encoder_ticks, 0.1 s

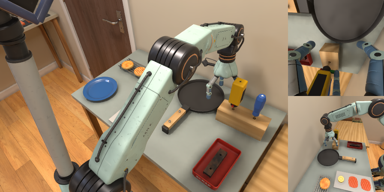R joints -12 41 62 -9 76 31, 573 95 108, -11 -14 -98, 96 -28 -6, 118, tips 0 -67 146, 58 33 146, -57 35 147. Torso joints 249. Base. Camera -15 -277 768, 34 62 -70, 81 -58 -12
1909,2510,2752,1949,2918,2398,118,0,-67,146,58,33,146,-57,35,147,249,0,0,2048

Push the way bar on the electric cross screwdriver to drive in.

1909,2496,2780,1949,2907,2401,119,0,-67,146,59,34,146,-58,33,147,249,0,0,2048
